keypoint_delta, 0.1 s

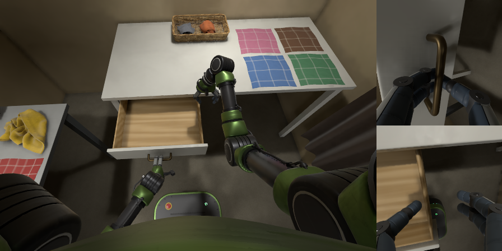R 98 717 527, 13 99 1, 99 -13 5, 56, tips 0 -37 145, 12 36 146, -12 36 146. L -153 881 260, -5 53 84, 3 85 -53, 0, tips 0 4 142, 12 -2 144, -12 -2 144. Base. Head -3 62. Camera 1574, 0 88 47, 100 0 0

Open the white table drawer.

R500500500496500499505499500t500500500i500500500m500500500 L499496498t500488493i500509495m500510495 B500500500
